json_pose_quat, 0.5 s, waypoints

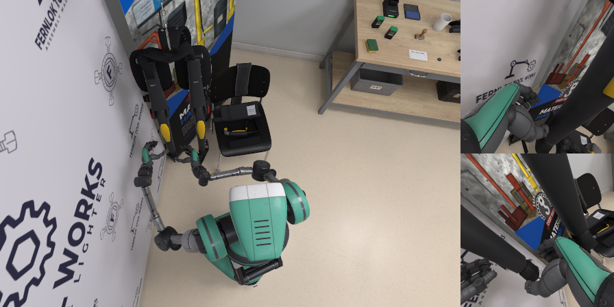R 539 192 971, 62 70 -36, 70 -70 -15, 60, tips 15 10 124, 21 84 126, 4 84 125, -12 84 122, -27 83 111. L 582 279 1032, 35 -79 -50, -92 -39 -4, 49, tips 15 -15 124, 21 -79 125, 4 -79 125, -12 -80 122, -27 -82 109. Base. Camera -19 242 2409, 30 -20 -93, -39 -92 7
{"right": {"position": [0.539, 0.192, 0.971], "rotation": [0.274, -0.776, -0.277, -0.497], "gripper": 0.060, "thumb": [0.015, 0.010, 0.124], "index": [0.021, 0.084, 0.126], "middle": [0.004, 0.084, 0.125], "ring": [-0.012, 0.084, 0.122], "little": [-0.027, 0.083, 0.111]}, "left": {"position": [0.582, 0.279, 1.032], "rotation": [0.261, 0.716, -0.489, 0.425], "gripper": 0.049, "thumb": [0.015, -0.015, 0.124], "index": [0.021, -0.079, 0.125], "middle": [0.004, -0.079, 0.125], "ring": [-0.012, -0.080, 0.122], "little": [-0.027, -0.082, 0.109]}, "base": [0.000, 0.000, 0.000]}

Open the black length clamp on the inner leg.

{"right": {"position": [0.562, 0.221, 0.954], "rotation": [0.277, -0.775, -0.280, -0.495], "gripper": 0.059, "thumb": [0.015, 0.009, 0.124], "middle": [0.004, 0.085, 0.125], "ring": [-0.012, 0.085, 0.122], "little": [-0.027, 0.086, 0.109]}, "left": {"position": [0.571, 0.266, 1.032], "rotation": [0.259, 0.718, -0.486, 0.426], "index": [0.021, -0.078, 0.126], "ring": [-0.012, -0.081, 0.122]}}
